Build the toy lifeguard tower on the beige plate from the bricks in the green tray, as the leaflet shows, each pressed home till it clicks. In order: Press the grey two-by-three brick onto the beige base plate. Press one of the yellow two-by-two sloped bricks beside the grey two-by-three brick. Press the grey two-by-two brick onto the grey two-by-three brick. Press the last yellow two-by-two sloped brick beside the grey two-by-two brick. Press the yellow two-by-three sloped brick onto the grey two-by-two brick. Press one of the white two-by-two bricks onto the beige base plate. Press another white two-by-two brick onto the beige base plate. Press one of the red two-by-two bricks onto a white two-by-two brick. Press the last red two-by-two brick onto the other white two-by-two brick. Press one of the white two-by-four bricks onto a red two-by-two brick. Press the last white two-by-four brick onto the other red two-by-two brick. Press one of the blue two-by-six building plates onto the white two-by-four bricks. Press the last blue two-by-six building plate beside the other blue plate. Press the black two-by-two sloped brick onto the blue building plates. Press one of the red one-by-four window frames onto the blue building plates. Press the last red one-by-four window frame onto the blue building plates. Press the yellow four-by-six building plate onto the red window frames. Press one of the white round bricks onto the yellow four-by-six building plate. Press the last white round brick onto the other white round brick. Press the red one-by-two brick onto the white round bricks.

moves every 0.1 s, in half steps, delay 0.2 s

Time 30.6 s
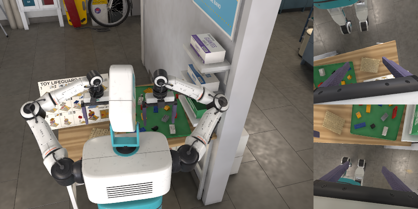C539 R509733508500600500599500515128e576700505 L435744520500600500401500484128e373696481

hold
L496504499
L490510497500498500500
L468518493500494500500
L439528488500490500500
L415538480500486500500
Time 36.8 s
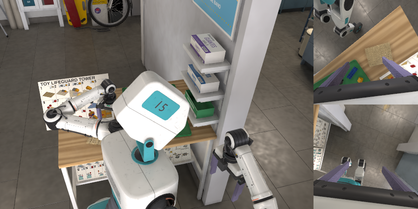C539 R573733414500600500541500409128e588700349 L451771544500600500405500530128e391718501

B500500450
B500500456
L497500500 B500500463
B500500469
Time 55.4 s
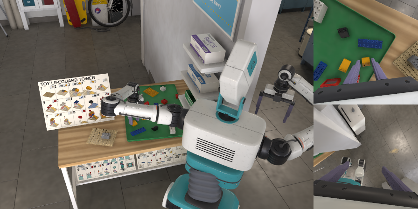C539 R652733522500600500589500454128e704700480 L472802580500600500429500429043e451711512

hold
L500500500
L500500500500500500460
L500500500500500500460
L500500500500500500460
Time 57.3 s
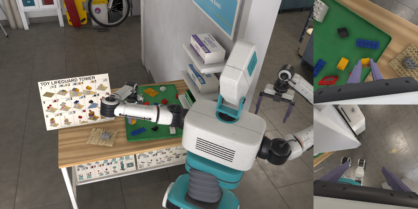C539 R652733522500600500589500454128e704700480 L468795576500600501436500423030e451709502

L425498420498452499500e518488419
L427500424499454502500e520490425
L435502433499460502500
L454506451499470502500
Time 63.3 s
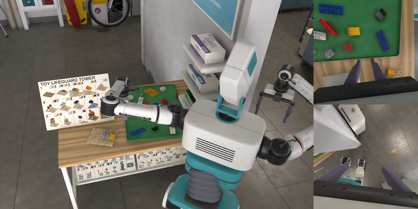C539 R652733522500600500589500454128e704700480 L459791588500600499529499404039e451710515

L510506612502466501500
L503510611502468501500
L498518598502472501500
L494524580502478501500
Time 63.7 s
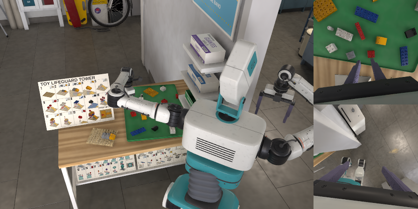C539 R652733522500600500589500454128e704700480 L462792613500600499552499414039e457717539

L493518550503486502500
L494508525503494502500
hold
L498500503502500501500
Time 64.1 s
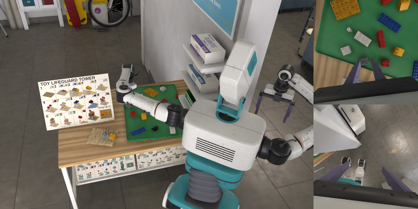C539 R652733522500600500589500454128e704700480 L461796625500600499562499421039e463722551

hold
hold
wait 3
L500500500500500500503
hold
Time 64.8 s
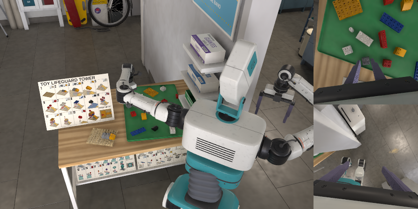C539 R652733522500600500589500454128e704700480 L461796625500600500562500421039e463722550

L500502500
L500506500
L500516500
L500530500
L500534500
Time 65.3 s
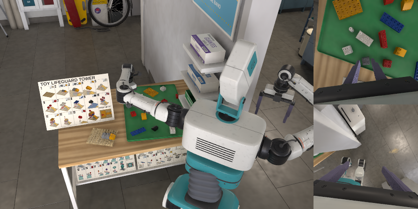C539 R652733522500600500589500454128e704700480 L461797625500600500562500421042e463722551

L500524500
L500510500
L500504500
hold
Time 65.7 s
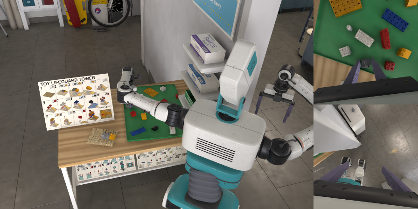C539 R652733522500600500589500454128e704700480 L461803625500600500562500421042e464723551

hold
L500500500500502500460
L500500500500502500460
L500500500500500500460
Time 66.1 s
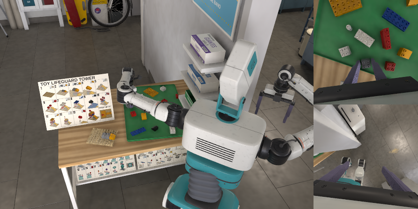C539 R652733522500600500589500454128e704700480 L461803625500600500562500421042e464723551

hold
L500498500500500500462
hold
L500500500
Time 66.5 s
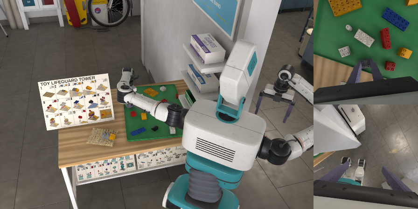C539 R652733522500600500589500454128e704700480 L461803625500600500561500421030e464723551

hold
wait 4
L500490500
L500478500
L501458496500498500500
